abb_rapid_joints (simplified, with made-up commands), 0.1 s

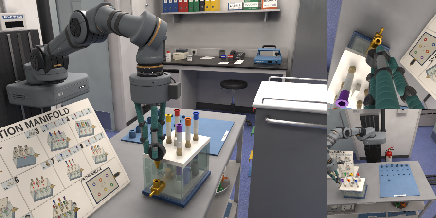R joints 33 -14 60 41 -28 94 -22, 668 -245 176, 0 0 -100, -42 -91 0, 24. Torso joints 851. Base. Camera 971 -846 509, -39 87 -31, 91 40 -3
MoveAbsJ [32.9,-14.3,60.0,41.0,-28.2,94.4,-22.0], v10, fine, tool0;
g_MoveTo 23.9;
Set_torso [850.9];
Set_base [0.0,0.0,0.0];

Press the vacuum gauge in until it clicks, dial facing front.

MoveAbsJ [31.3,-12.3,61.2,37.6,-30.0,97.7,-32.3], v150, fine, tool0;
g_MoveTo 13.9;
